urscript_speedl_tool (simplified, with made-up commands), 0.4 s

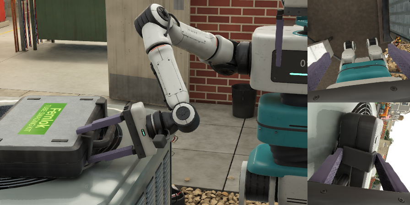R -173 492 1197, -95 29 7, -29 -96 2, 71. L 380 299 1250, 0 100 0, -96 0 26, 128. Camera 1562, 0 30 95, 100 1 0

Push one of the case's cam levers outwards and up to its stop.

right: speedl(in_tool([0.000, -0.001, -0.002, -0.01, 0.00, 0.02]), a=5)
right: rq_move(83)
left: speedl(in_tool([0.000, 0.000, 0.000, 0.00, 0.00, 0.00]), a=5)
left: rq_move(0)
